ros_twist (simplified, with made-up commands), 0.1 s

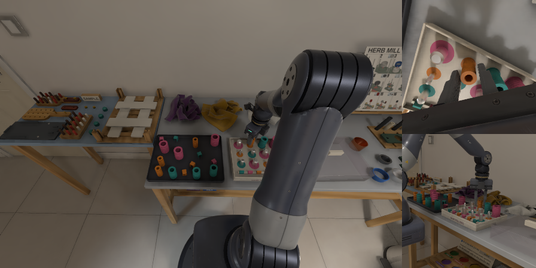R 488 -84 866, 0 0 -100, 68 -73 0, 33. Base. Head 0 50. Camera 18 153 1472, 64 0 -77, 0 -100 0

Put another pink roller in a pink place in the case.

twist: {linear: {x: 0.007, y: 0.026, z: 0.095}, angular: {x: 0.00, y: 0.00, z: 0.00}}
gripper: {position: 0.056}
cmd_vel: {linear: {x: 0.000, y: 0.000}, angular: {z: 0.00}}
head: {pan: 0.00, tilt: 0.00}
